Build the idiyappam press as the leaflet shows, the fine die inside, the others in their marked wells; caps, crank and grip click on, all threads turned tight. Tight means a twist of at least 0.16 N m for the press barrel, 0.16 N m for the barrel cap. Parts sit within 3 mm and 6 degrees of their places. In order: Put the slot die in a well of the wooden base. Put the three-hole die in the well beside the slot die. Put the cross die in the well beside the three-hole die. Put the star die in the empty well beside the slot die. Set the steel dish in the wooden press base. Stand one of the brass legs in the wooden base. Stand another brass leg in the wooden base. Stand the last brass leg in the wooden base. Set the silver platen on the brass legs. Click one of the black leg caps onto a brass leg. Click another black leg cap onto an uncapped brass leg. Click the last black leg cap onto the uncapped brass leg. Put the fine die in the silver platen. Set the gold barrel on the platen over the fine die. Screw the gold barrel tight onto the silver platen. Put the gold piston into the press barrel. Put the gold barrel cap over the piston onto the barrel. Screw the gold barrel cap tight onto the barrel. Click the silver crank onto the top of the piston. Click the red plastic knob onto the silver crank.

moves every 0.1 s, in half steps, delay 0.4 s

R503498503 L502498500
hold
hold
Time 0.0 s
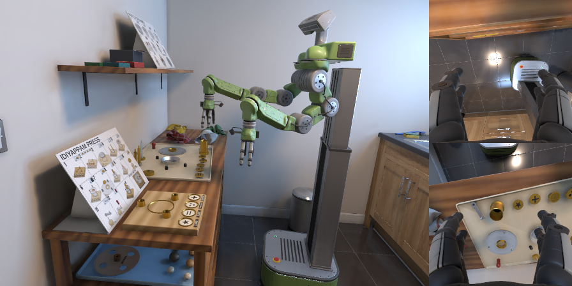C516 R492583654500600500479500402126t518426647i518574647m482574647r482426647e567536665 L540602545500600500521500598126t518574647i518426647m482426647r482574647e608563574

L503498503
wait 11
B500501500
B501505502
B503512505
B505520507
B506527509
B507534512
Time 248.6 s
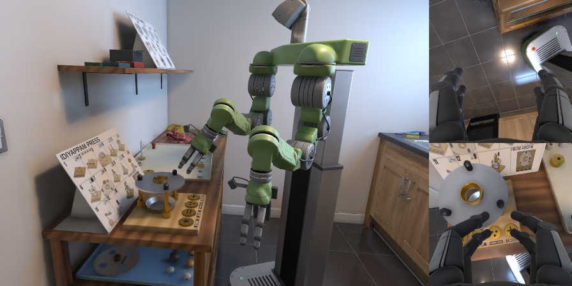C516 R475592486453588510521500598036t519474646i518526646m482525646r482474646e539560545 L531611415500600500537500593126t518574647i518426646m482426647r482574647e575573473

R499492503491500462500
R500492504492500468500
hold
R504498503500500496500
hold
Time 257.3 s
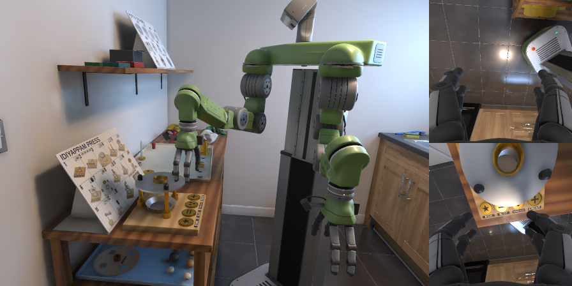C516 R477589463500600499524501597095t518443647i518554647m482555647r482445647e521551524 L576611393500600500505500600126t518574647i518426646m482426647r482574647e598573463

R462506586502538500500t500508494i500497493m500491488r500507490
R464508585502538500500t500508490i500497496m500496493r500503493
R466508585502540502500t500510488m500499498r500502498
R467508585502538502500t500511493i500495498m500496499r500504498
R468508586502538500500t500515498i500482492m500482492r500518492
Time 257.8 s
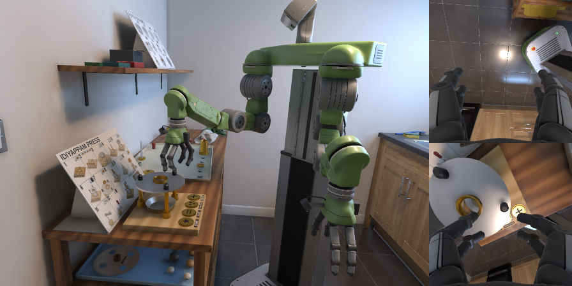C516 R466591484500600499556501583065t518454647i518535637m482538641r482462640e519555534 L576611393500600500505500600126t518574647i518426646m482426647r482574647e598573463

R470508586500538500500t500497501i500501500m500500499r500500499
R472508588500538500500t500498497m500504501r500496501
R472508588502538500500t500495496i500510504
R474508587502538500500
R476508589502538502500
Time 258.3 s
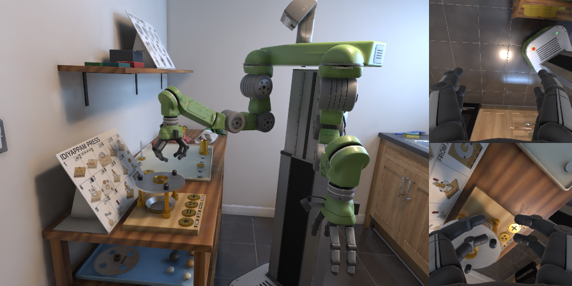C516 R455594508500600500583500556039t518471634i518527629m482527630r482473630e519558543 L576611393500600500505500600126t518574647i518426646m482426647r482574647e598573463

R479508591502538502500
R481508590500538500500
R482510588500538500500
R483510590502538500500
R487510589502538502500
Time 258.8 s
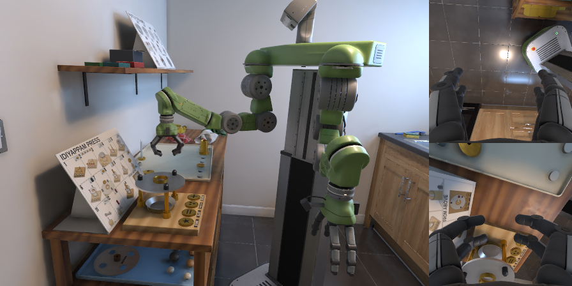C516 R448596531500600499597500524046t518469631i518531631m482530631r482469631e518560550 L575611393500600500505500600126t518574647i518426646m482426647r482574647e598573463

R491510591502538502500
R493510590500538500500
R495510592500538500500e492500528
R499512591502538500500e496496527
R505512590502538502500e500500526
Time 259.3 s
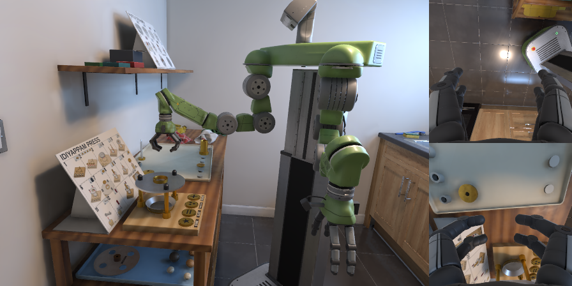C516 R443599555500600499599500489046t518469631i518531631m482530631r482469631e515563557 L575611393500600500505500600126t518574647i518426646m482426647r482574647e598573463

R509514590502538502500e501504528
R513514589500538500500e503502528
R521516588500538500500
R528518584502538500500
R538522579502538500500
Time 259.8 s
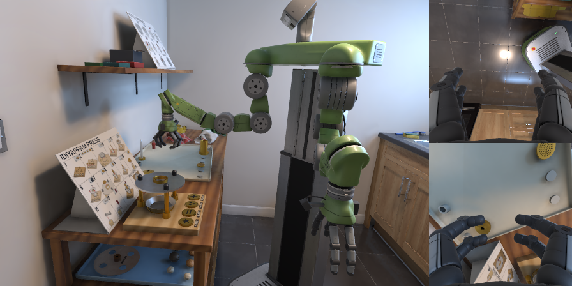C516 R442602579500600499590500456046t518469631i518531631m482530631r482469631e513564565 L575611394500600500505500600126t518574647i518426646m482426647r482574647e598573463

R547524573502538500500
R561526561502538500500
R572528545500538500500
R581530523500540500500
R584532502502538500500
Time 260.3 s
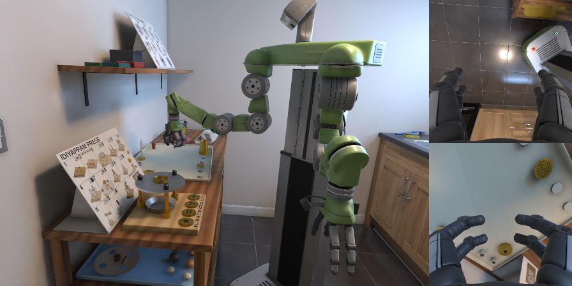C516 R447607601500600499569499427046t518469631i518531631m482530631r482469631e515566572 L575611394500600500505500600126t518574647i518426646m482426647r482574647e598573463

R582532482502538500500
R578530467500538498500
R571530454500538498500
R560528449500534498500
R543524456500526498500
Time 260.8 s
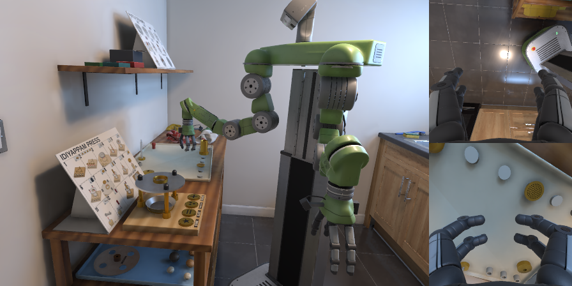C516 R463614611500600499542500409046t518469631i518531631m482530631r482469631e528574570 L575611394500600500505500600126t518574647i518426646m482426647r482574647e598573463

R526516471500518498500
R512508486
R503502495498502500500
hold
R500500502
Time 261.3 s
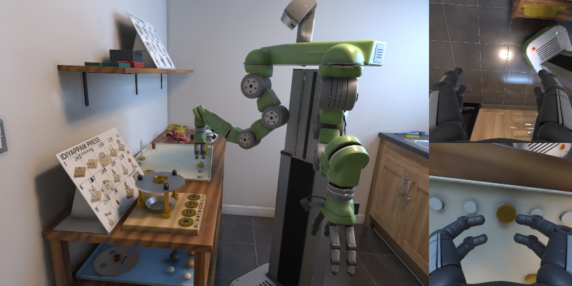C516 R482622600500600501509501400046t518469631i518531631m482530631r482469631e544581560 L576611393500600500505500600126t518574647i518426646m482426647r482574647e598573463

hold
hold
hold
hold
hold
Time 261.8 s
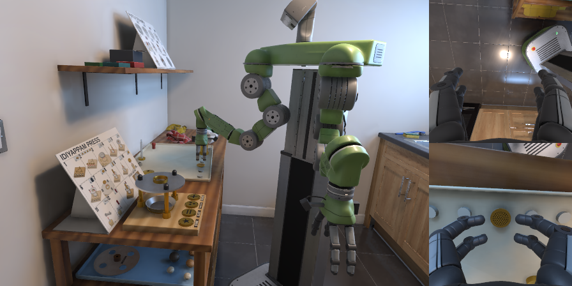C516 R484623598500600500505500400046t518469631i518531631m482530631r482469631e546582558 L575611394500600500505500600126t518574647i518426646m482426647r482574647e598573463

R502520500
R502540500
R502546500
R500536500
R500520500
R502508500
hold
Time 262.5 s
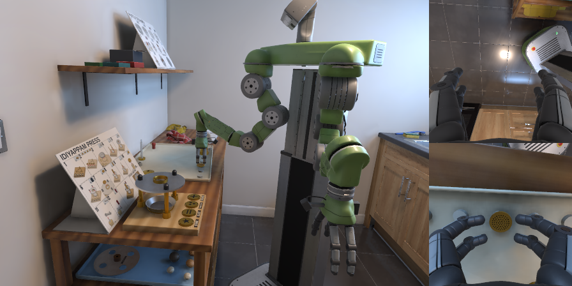C516 R484629598500600500505500400046t518469631i518531631m482530631r482469631e546584558 L576611393500600500505500600126t518574647i518426646m482426647r482574647e598573463

hold
hold
hold
hold
R502500500
hold
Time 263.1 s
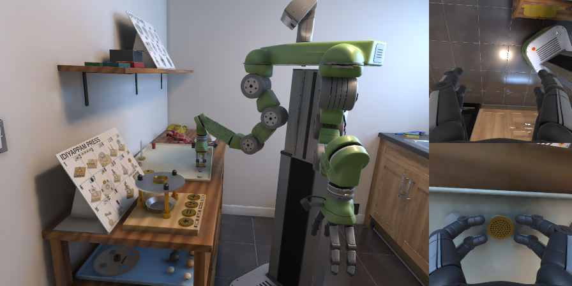C516 R484633598500600500505500400046t518469631i518531631m482530631r482469631e547587558 L576611394500600500505500600126t518574647i518426646m482426647r482574647e598573463

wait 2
Rt500504500i500494500m500494500r500506500
Rt500510500i500489500m500489500r500511500
Rt500510500i500488500m500488500r500512500
Rt500511500i500488500m500488500r500512500
Rt500505500i500495500m500499500r500499500
Rt500498498i500496497m500495497r500504497
Rt500501496i500492494m500491494r500508495
Rt500502496i500490494m500489494r500511495
R497490505500498500500t500502498i500493497m500493497r500510496
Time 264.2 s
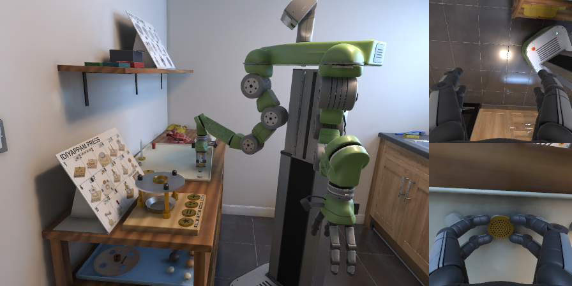C516 R484633598500600500505500400029t518477632i518522632m482522632r482478632e547587558 L576611393500600500505500600126t518574647i518426646m482426647r482574647e598573463

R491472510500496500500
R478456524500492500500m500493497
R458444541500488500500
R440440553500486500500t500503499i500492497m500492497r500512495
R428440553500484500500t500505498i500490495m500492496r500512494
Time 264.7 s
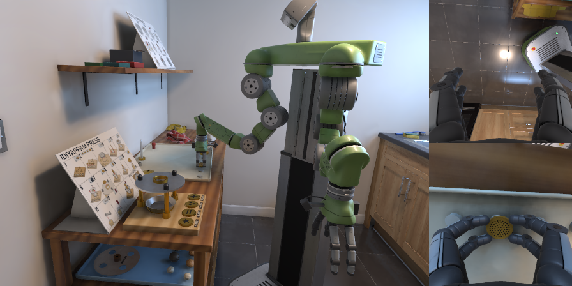C516 R484632598500600500506500400029t519476630i518521630m482521631r482477631e547586558 L576611393500600500505500600126t518574647i518426646m482426647r482574647e598573463

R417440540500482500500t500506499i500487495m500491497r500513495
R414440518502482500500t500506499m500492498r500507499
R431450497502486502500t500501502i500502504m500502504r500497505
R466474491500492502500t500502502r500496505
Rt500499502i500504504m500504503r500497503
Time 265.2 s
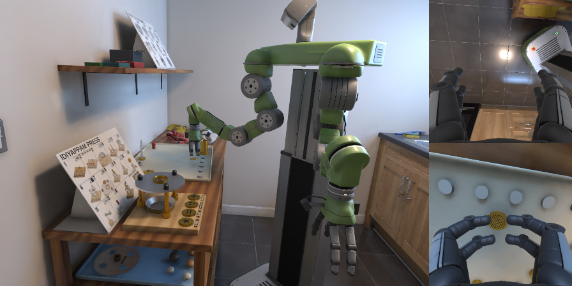C516 R471619608500600500516499401020t519479629i518515628m482514628r482486627e532578567 L576611393500600500505500600126t518574647i518426646m482426647r482574647e598573463

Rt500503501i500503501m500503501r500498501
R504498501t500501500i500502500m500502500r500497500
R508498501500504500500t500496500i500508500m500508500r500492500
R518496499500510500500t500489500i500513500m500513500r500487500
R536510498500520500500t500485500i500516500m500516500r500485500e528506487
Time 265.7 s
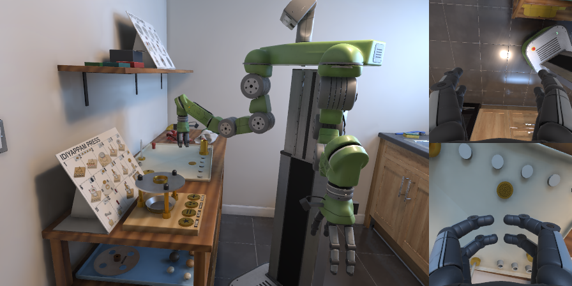C516 R457610609501600500527500404014t519483630i518513630m482513630r482487630e520571573 L575611394501600500505500600126t518574647i518426646m482426647r482574647e598573463

R550532498500528500500e545514480
R552554497500532500500t500494500r500493500e547526478
R542566499500534500500
R526562500500528500500
R511544502500518502500
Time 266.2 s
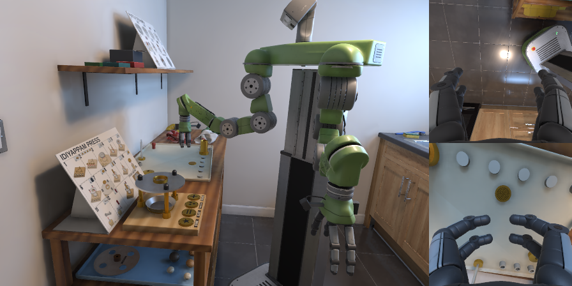C516 R461610609500600500519500402034t519475631i518524630m482524630r482476630e524571572 L575611394501600500505500600126t518574647i518426646m482426647r482574647e598573463

R502524502500510500500
R502508502500504500500
hold
hold
hold
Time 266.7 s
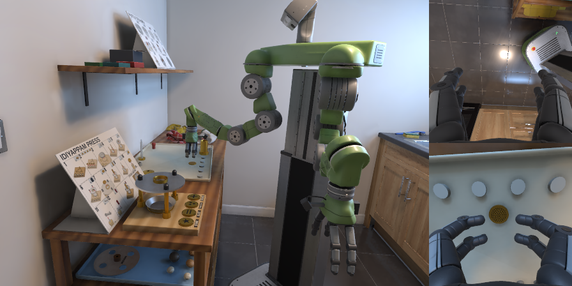C516 R470624609500600500494500400047t519469631i518531630m482531630r482469630e532580568 L576611394500600500505500600126t518574647i518426646m482426647r482574647e598573463

hold
R500500500
hold
hold
hold
